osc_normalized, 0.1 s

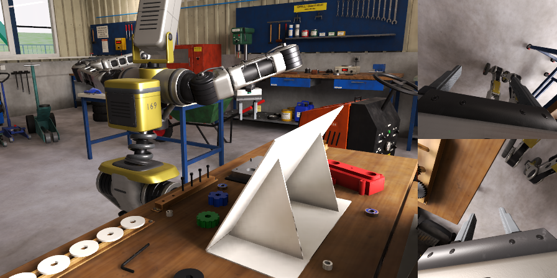R 416 -180 132, 0 0 -100, -71 71 0, 52. L 330 329 185, 0 0 -100, 18 -98 0, 110. Base. Camera -880 -881 412, 79 56 -25, 57 -82 -2

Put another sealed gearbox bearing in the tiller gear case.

[0.000, 0.000, 0.000, 0.000, 0.000, 0.000, 0.06, 0.000, 0.000, 0.000, 0.000, 0.000, 0.000, -1.00, -0.198, 0.002, -0.007]
